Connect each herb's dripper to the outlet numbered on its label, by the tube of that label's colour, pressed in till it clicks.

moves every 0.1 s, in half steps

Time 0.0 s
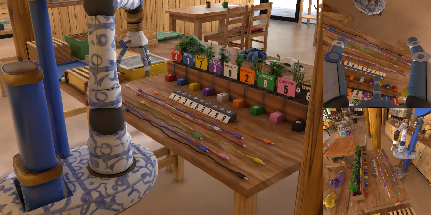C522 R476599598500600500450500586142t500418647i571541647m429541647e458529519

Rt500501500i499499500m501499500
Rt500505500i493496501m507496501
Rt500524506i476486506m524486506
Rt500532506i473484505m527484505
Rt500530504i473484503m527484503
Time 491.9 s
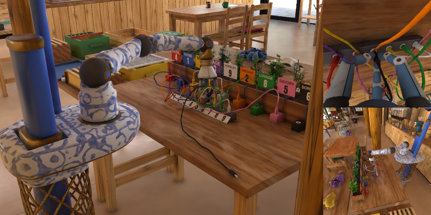C522 R552655653503596471506471404006t500486645i508505645m491505645e477586637

hold
hold
R500510500
R500514500
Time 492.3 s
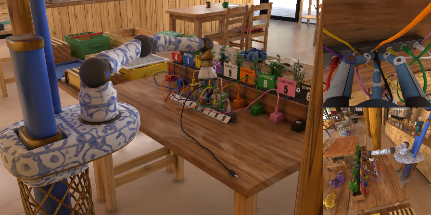C522 R552655653503596471506471404006t500486644i507506645m491505645e477586637

R501518502
R500522503
R500524503
R500528503
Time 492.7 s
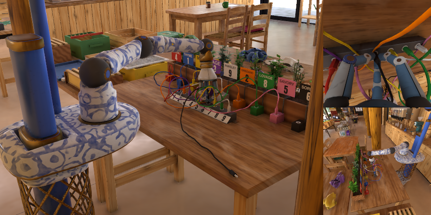C522 R552657653503596471506471404006t500487644i507506645m491506645e477587637

R498526501
R498530501
hold
Rt500527481
R500526500
hold
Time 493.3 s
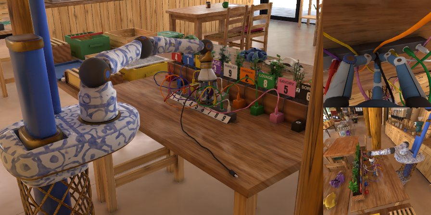C522 R552658654503596471506471404006t500488643i507507645m492507645e478588637

R500524500
R499516498
R499508498
R500498497
R500492497
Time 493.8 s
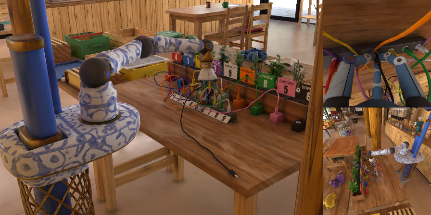C522 R552657653502596471506471404006t500487643i507506645m491506645e477587637

R500492497
R499492498
R499492498
hold
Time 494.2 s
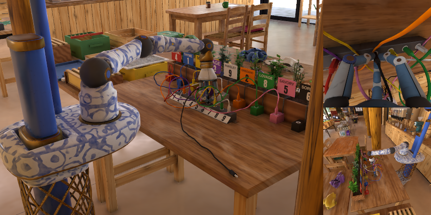C522 R552657653502596472506471404006t500486644i507506645m491505645e477587637

Rt500528481i464478462m537479462
Rt500517489i475484477m526485477
Rt500493499i503500496m498501496
Rt500476502i525513501m477514501
Rt500474503i529517502m472517502
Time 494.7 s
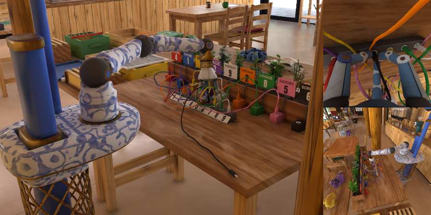C522 R552656653503596471506471404029t500473645i518510645m482510645e477586637

Rt500474503i527516503m474516503
Rt500482501i512507501m488507501
Rt500485501i503502500m497502500
Rt500488501
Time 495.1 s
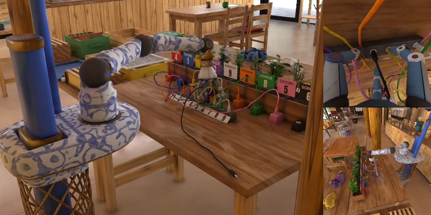C522 R553655653503596472506472404068t500457646i536521647m464521647e477586637

Rt500490501
R498502501
R498482507501500502500t500494501
R497460515506500500500t500496501
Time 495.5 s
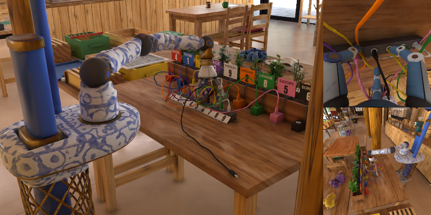C522 R552653654502596473506473404072t500450647i536521647m464520647e477585637

R496434530514500501500t500501501e500466497
R495416546524500503500t500508500
R493400553527500503500t500509500
R492386546527496503500
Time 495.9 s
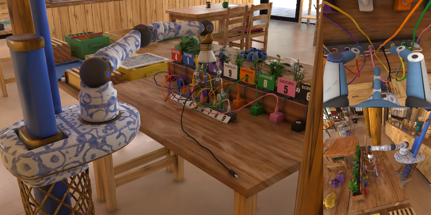C522 R552637663501599486506486401068t500456647i536521647m465520647e477575635

R495384512521478503500
R499394472513458502500e484432485
R504422438507444502500e478442487
R509450418503436500500
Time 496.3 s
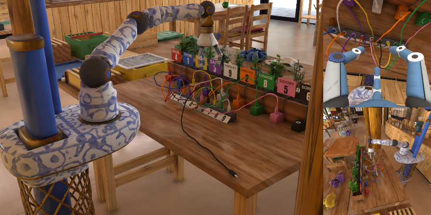C522 R551615657502600499538498407066t500459647i536521647m465520647e474560632

R510474404500432500500
R509490397498430501500
R508502390498432501500
R508506387498432501500e499462477
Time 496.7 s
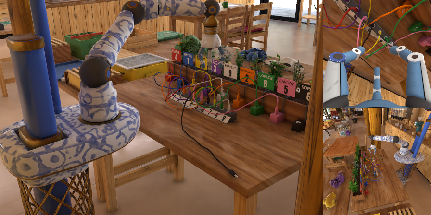C522 R553613635501600500578499437066t500459647i536521647m465520647e471550627

R507508386498432501500e505466475
R508510387497432500500e511464467
R507510386497430500500e517464462
R507508386498430501500e521466458
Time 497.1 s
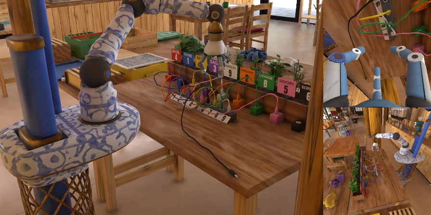C522 R554614614501600501597499476066t500459647i536521647m465520647e473542620

R507508386498432501500e526468454
R510508386498432501500e529470451
R508508387497430500500e529474448
R507508388497430500500e529476445
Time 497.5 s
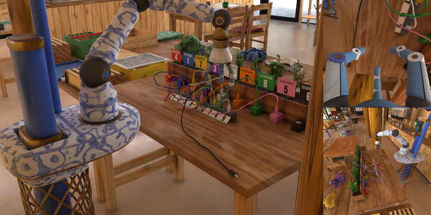C522 R556617587500600501595500532066t500459647i536521647m465520647e479535610

R505508387498432501500e532480443
R507506388498432501500e534482441
R508508387497432500500e534486441
R508508387497432500500e533490440
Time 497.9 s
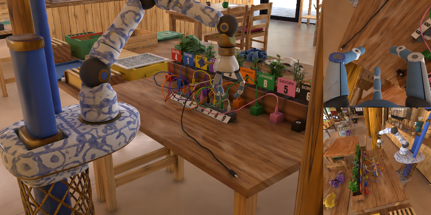C522 R557618563499600500568501574066t500459647i536521647m465520647e486531597

R507508388496432501500e531494438
R507508388497430500500e530496437
R507508388497430500500
R507514388497432500500
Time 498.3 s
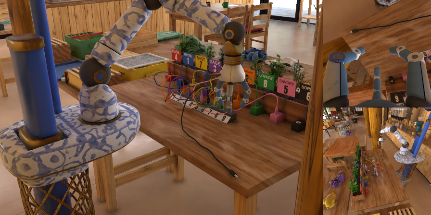C522 R558620539499600498524502597066t500459647i536521647m465520647e493530583

R506532394497432500500
R504556401499434498500
R504586422499442498500e545534448
R503610442499452498500e547546459
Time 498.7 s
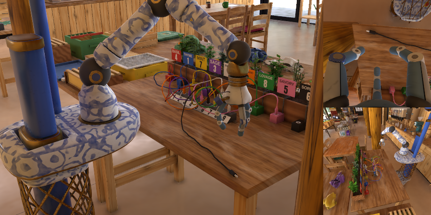C522 R559635520500600498479502598066t500459647i536521647m465520647e501535569

R503612461497462500500
R501600470499470498500
R499578480499478498500
R498558486499484498500
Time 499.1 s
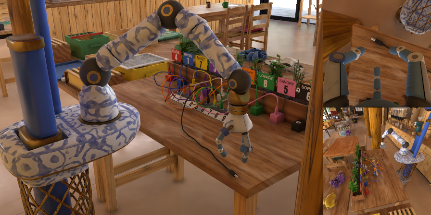C522 R559654514501600497459503591066t500459647i536521647m465520647e509544562

R500530494499492498500
R502510499
hold
hold
Rt500511500i488493501m513493501
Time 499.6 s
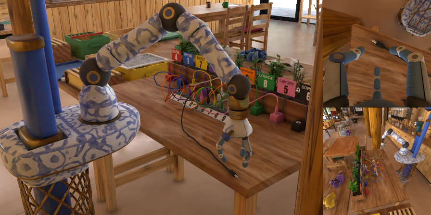C522 R559656514501600497457503590066t500459647i536521647m465520647e510546560

hold
Ri487493501m513492501
Ri488493499m511493499
hold
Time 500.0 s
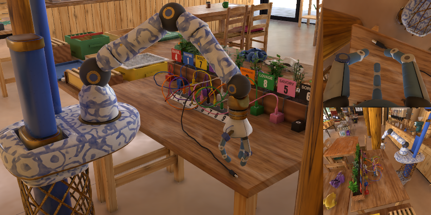C522 R559656514501600497457503590038t500470647i522513648m478512648e510546560

hold
hold
hold
hold
R490514498500498500500e497496484
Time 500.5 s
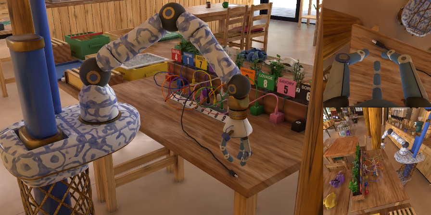C522 R559656514501600497457503590030t500470647i517510647m483510647e510546560

R482530494e496496471
R479536494500496500500e497498469
R480534496e498500470
R487528498e499502477
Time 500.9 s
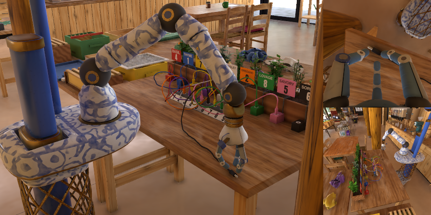C522 R555663513501600497455503589030t500470647i517510647m483509647e510545554

R496520498e501504483
R500516500e501504486
R500512500e501504489
R498510501e499504490
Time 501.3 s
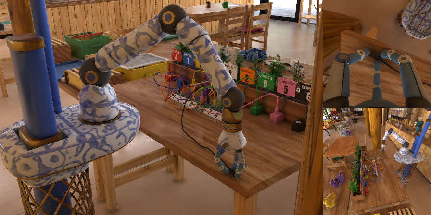C522 R555667513501600497455503589030t500470647i517510647m483509647e510546551

R500510500t500500499e499502490
hold
hold
Rt500499501
Rm501500500
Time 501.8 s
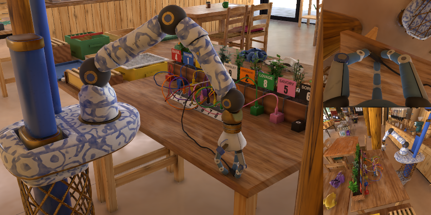C522 R555668512502600496455504589029t500470646i517509647m483509647e510546550

Rt500499502i497498500m503499500
Rm504499500
Rt500500502i497498500
Ri497498500m503498500
Rm503497500
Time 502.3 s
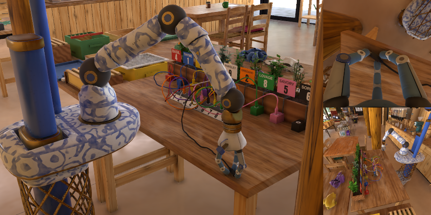C522 R555667512502600496455504589024t500471647i513507647m486508647e510546550

hold
Rt500498499i497499499m504496499
Ri496499499m505496498
Rt500497498i495499498m506496497
R498506501i495499498m505497497
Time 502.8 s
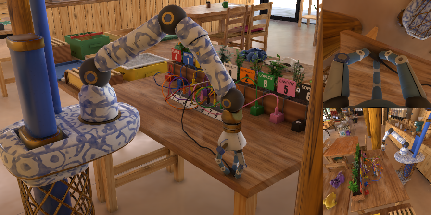C522 R555668513502600496455504589023t500469646i512507647m488506647e510546550

Rt500500499i495499498
hold
Rt500502502i500501500
R500504500499500498500
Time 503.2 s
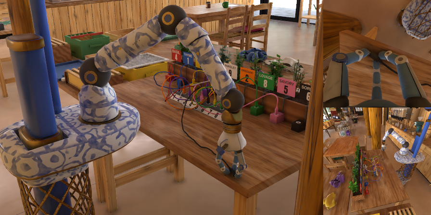C522 R555668513502600497455504589022t500469645i512506646m488505646e510546550

R498502501486500493500t500502502i500502501
R497502505474500488500t500503502e493482538
R497500508468500485500
R497500505467500483500
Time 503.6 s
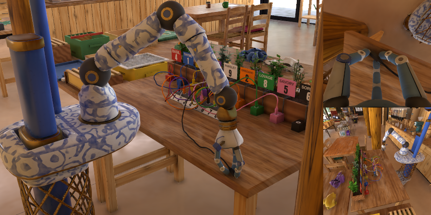C522 R555668513508598484456517588021t500471648i512507647m489505646e508543557

R497500505466500482500
R497500505466500482500
R497500505464500483500
R498500504464500483500t500497498
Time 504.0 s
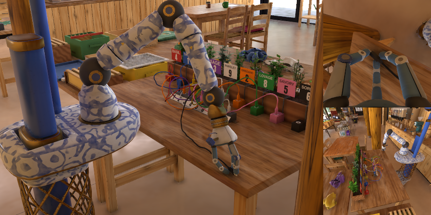C522 R554667514521589459460546579020t500471648i512507647m489505646e509546575

R498500504464500483500
R498500504464500483500t500497498
R497498505465500480500t500499499
R497498505465500480500t500501500i499501500m502500499
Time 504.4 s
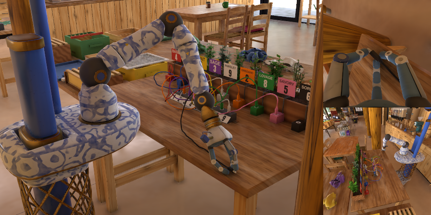C522 R554667514530573439467568566022t500468646i513508648m490504645e508559599

R498498504463500482500i498500500
R498498504467500483500m501501500
R500498503478500490500
R500500500490500495500i499499499
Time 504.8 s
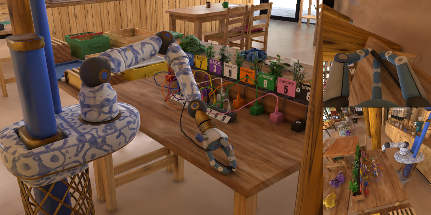C522 R554666515537556426475583550021t500470646i512508648m491504645e501581618

Ri500499500
R500500500
R500498500i500501500m502499499
R500492500
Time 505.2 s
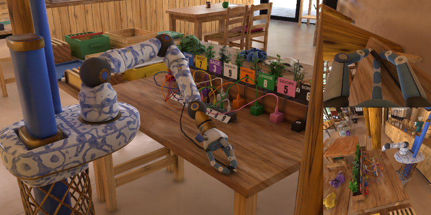C522 R554666515538554425476584549021t500470646i513508648m491504645e500583620

R500488500i499501500
R500490500
R500496500
hold
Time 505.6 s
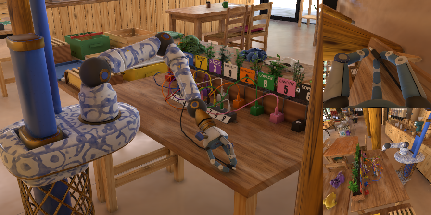C522 R554664515538554425476584549021t500470646i513509648m492504645e500581620

hold
Rt500504500i493494498m502500502
hold
Rt500504500i497497498m498502501
